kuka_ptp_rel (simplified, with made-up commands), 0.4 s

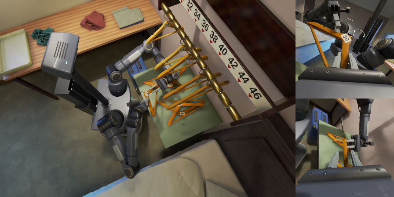R joints 56 79 113 141 96 -59 -38, 320 -19 990, 29 81 -51, 66 22 72, 38. L joints 30 67 42 83 11 102 79, 366 85 931, -80 -60 0, -57 76 30, 22. Torso joints 453. Base. Camera 391 -331 1966, -5 32 -95, 100 3 -4

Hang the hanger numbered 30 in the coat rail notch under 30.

R: PTP_REL {A1 -4.66, A2 0.59, A3 -7.08, A4 -0.52, A5 -8.67, A6 2.52, A7 4.05}
R: GRIP(0.0)
L: PTP_REL {A1 0.02, A2 -0.02, A3 0.00, A4 0.05, A5 0.00, A6 -0.02, A7 -0.01}
L: GRIP(0.7)
